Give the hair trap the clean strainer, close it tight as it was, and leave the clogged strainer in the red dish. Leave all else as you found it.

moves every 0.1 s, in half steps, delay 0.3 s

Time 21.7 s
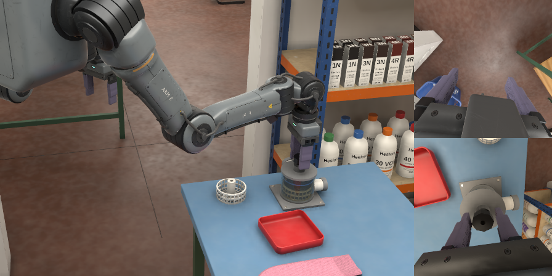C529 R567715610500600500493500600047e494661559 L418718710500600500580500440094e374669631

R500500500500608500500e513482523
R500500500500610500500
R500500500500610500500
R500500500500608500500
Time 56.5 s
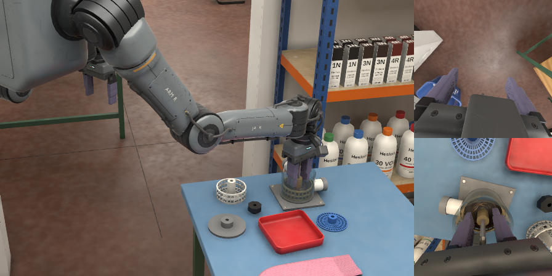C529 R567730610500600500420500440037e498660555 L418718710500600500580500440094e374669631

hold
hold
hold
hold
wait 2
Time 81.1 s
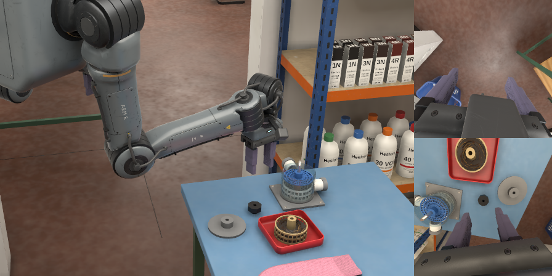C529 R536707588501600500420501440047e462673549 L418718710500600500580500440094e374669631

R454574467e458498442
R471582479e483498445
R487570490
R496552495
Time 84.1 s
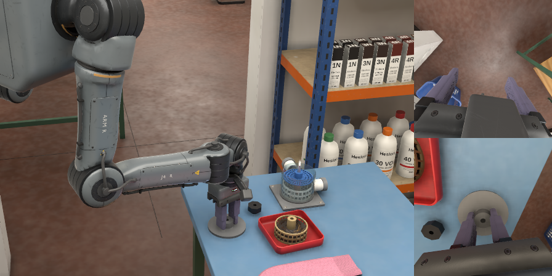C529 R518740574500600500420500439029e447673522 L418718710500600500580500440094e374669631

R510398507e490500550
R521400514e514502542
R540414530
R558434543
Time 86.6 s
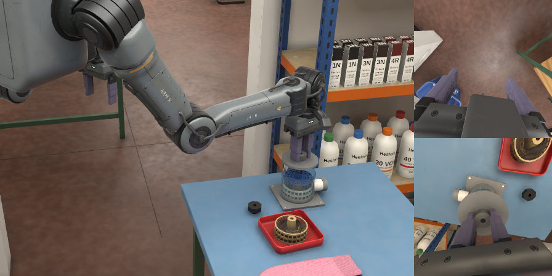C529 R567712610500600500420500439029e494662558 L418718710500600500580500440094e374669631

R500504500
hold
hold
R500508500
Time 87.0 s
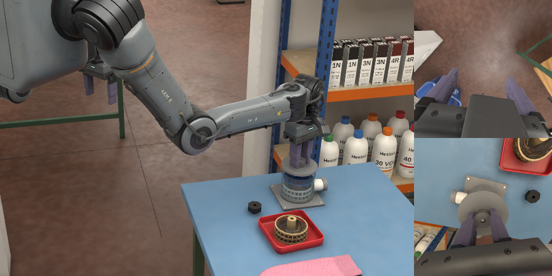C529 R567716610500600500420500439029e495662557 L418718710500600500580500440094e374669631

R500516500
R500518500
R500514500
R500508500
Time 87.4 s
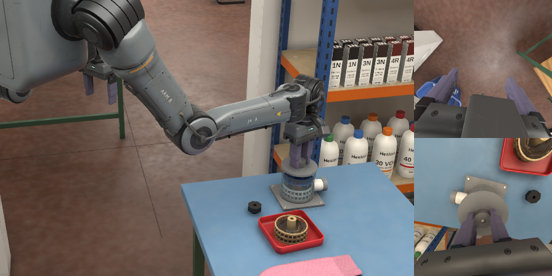C529 R567717610500600500420500439029e495662557 L418718710500600500580500440094e374669631

hold
hold
R500502500500500500518
hold
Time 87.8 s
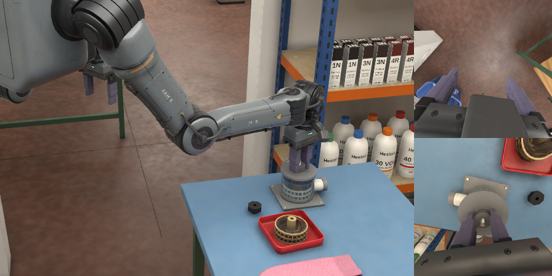C529 R567720610500600500420500439029e495662556 L418718710500600500580500440094e374669631

hold
hold
hold
hold
hold
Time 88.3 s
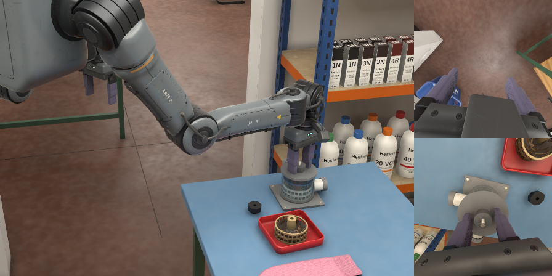C529 R567720610500600500420500439047e495661556 L418718710500600500580500440094e374669631

hold
R500478500
R499456498500500500503
R487446493
R469450483
R444468467
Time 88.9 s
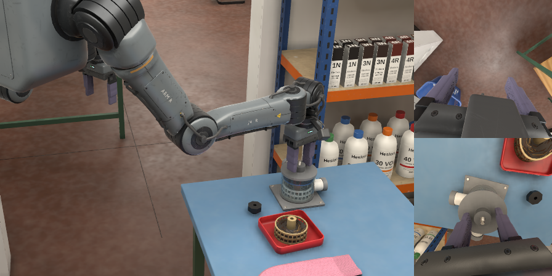C529 R567717610500600500420500440047e495662557 L418718710500600500580500440094e374669631

R428486455
R418504449
R420518451
R429540456
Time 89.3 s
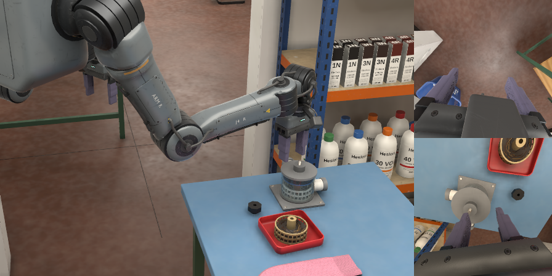C529 R559707605501600500420501440050e487665556 L419718710500600500580500440094e374669631

R441560462
R457574473
R474578482
R488566491
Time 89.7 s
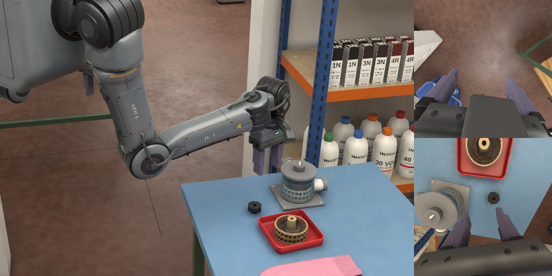C529 R542714595500600500420500439050e470672548 L418718710500600500580500440094e374669631

R495548496
R498526501
R500508500
hold
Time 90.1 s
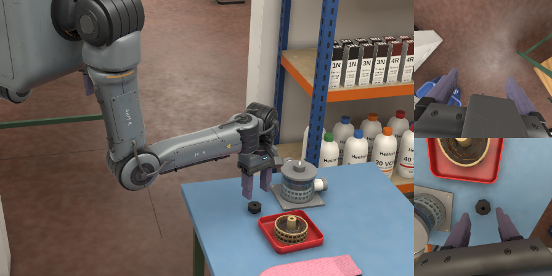C529 R537729592500600500420500439050e465674539 L418718710500600500580500440094e374669631

hold
R500526500
R500552500
R500552497
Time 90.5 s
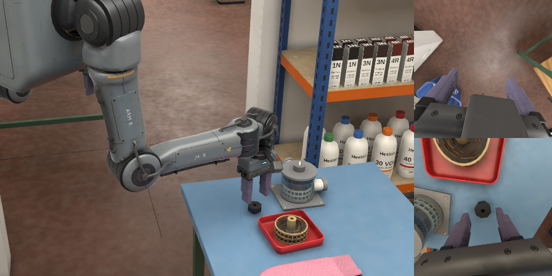C529 R537731592500600500420500439050e465674538 L418718710500600500580500440094e374669631

R500538500
R501520502
R500506500
R500500500
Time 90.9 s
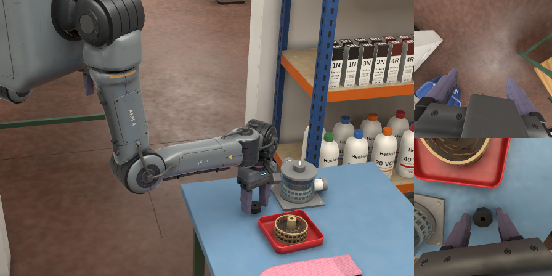C529 R537740591500600500420500439050e468674536 L418718710500600500580500440094e374669631

R500500500500500500460
R500500500500500500460
R500500500500500500460
hold
R500500500500500500460
R500500500500500500465
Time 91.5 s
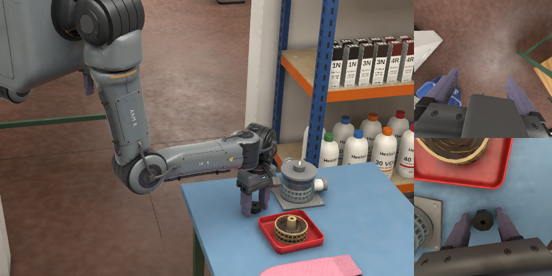C529 R537742591500600500420500439050e468674536 L418718710500600500580500440094e374669631

hold
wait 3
R500476500
R500448500500494500500
R500424503500466500500
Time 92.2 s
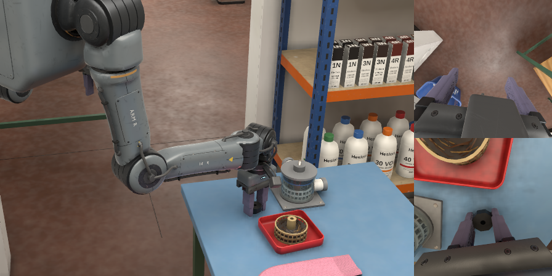C529 R537742591500600500420500439034e468674536 L418718710500600500580500440094e374669631

R502408503500434500500
R509402506498414501500
R520404513498408501500e503486573
R539414525498406501500
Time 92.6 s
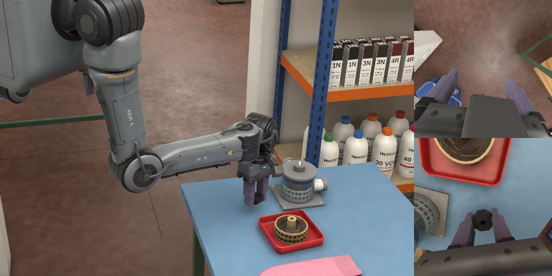C529 R537729592501600500433501426034e464674541 L418718710500600500580500440094e374669631

R557430535498406501500
R572456545500404500500
R583480552500406500500
R586498553500416500500
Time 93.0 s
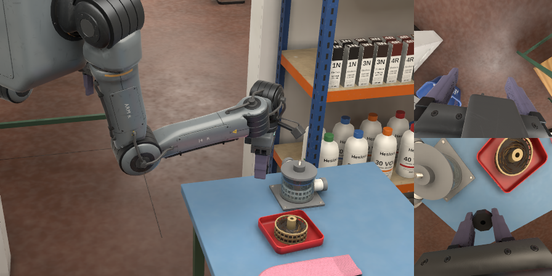C529 R543709595500600500495500400034e470669558 L418718710500600500580500440094e374669631

R579508550502432499500
R557520535502460499500
R532528519
R510522507
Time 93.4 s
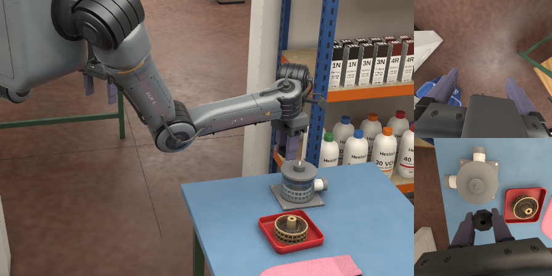C529 R559706605499600499553500415034e487663563 L418718710500600500580500440094e374669631

hold
hold
hold
R500510500
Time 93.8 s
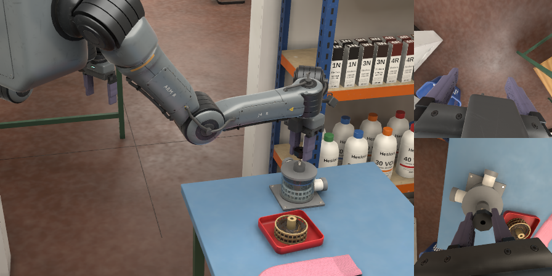C529 R567710610500600500567500426034e499657561 L418718710500600500580500440094e374669631

R500518500
R502522499
R502520499
R498514501
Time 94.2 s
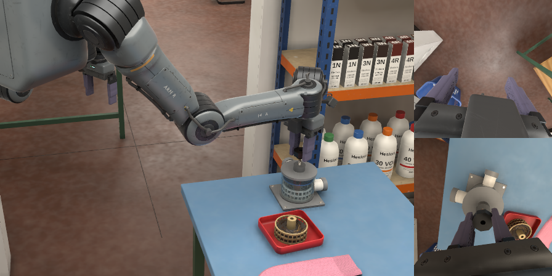C529 R567711611500600500567500426034e500658560 L418718710500600500580500440094e374669631

hold
hold
hold
R500502500500524500500
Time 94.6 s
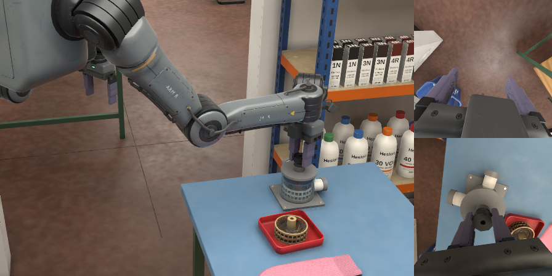C529 R567714610500600500567500425034e501658559 L418718710500600500580500440094e374669631

R500502500500552500500
R500502500500580500500
R500502500500600500500
R500502500500610500500
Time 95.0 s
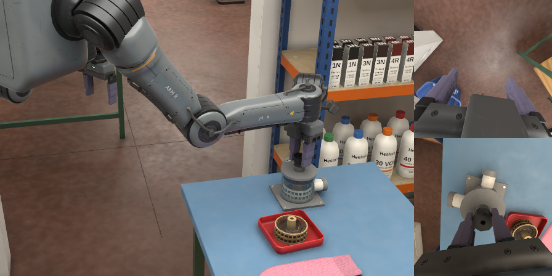C529 R567714610500600500557500418034e500658559 L418718710500600500580500440094e374669631

R500502500500610500500
R500502500500612500500
R500502500500612500500
R498502501500612500500
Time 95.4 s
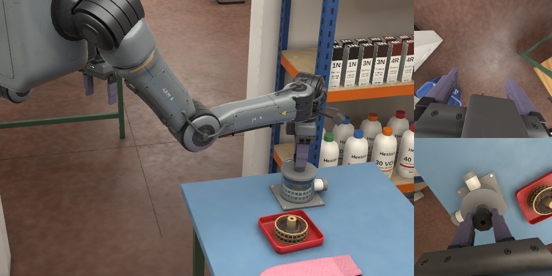C529 R567714610500600500487500401034e497660558 L418718710500600500580500440094e374669631

R498502501500612500500
R500502500500612500500
R500502500500612500500
R500504500500612500500
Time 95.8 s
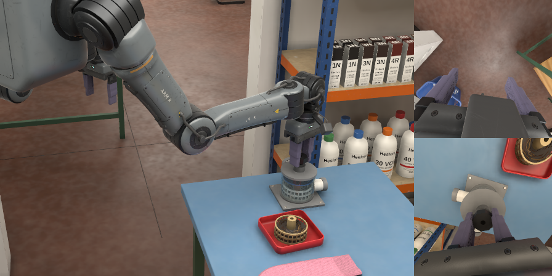C529 R567714610500600500412500452034e494662557 L418718710500600500580500440094e374669631

R500504500500612500500
R500504500500612500500
R500504500500612500500
R500504500500612500500
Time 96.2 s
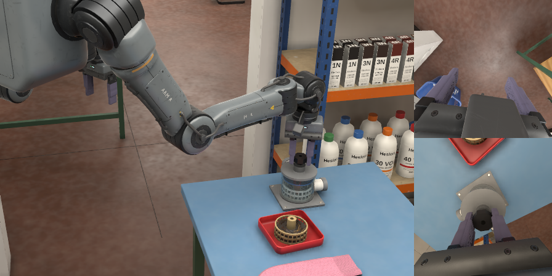C529 R567715610500600500403500523034e494662557 L418718710500600500580500440094e374669631

R500504500500612500500e511486521
R500504500500612500500
R500504500500612500500
R500504500500612500500
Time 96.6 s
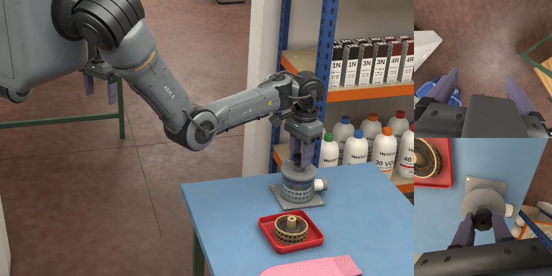C529 R567715610500600500462500592034e496660560 L418718710500600500580500440094e374669631

R500504500500612500500
R500504500500612500500
R500504500500610500500e505482529
R500504500500612500500e501492514
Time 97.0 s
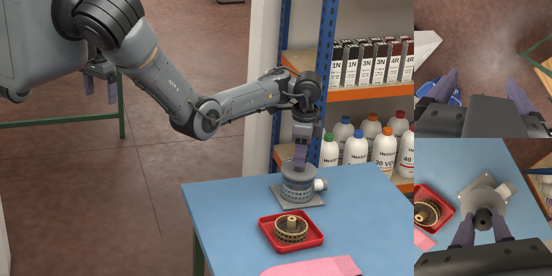C529 R567715610500600500533500594034e498657564 L418718710500600500580500440094e374669631

R500504500500612500500e499498506
R500504500500612500500e498498504
R500504500500612500500e497500502
R499504498500612500500e497502500
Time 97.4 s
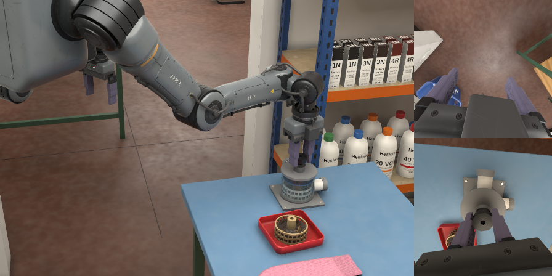C529 R567715610500600500592500539034e499654569 L418718710500600500580500440094e374669631

R499504498500608500500e497504500
R500504500500590500500e498500501
R500504500500566500513e497500500
R500504500500536500500
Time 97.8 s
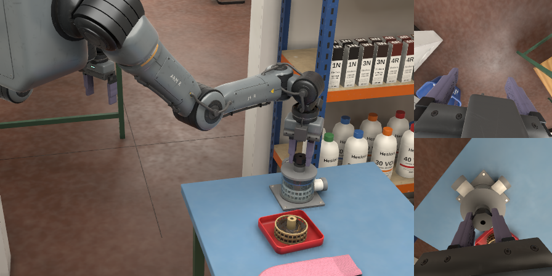C529 R567715610500600500586500449034e499654569 L419718710500600500580500440094e374669631

hold
hold
R498500501
hold
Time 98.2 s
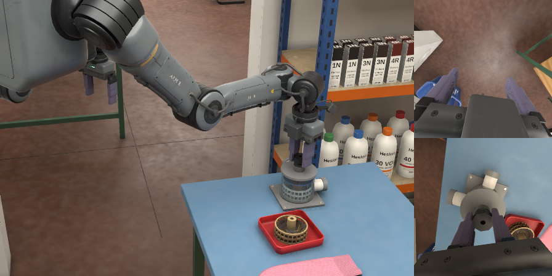C529 R567715610500600500567500426040e499653569 L418718710500600500580500440094e374669631

R500498500500496500500
R500500500500476500500
R500500500500452500500
R500500500500424500500
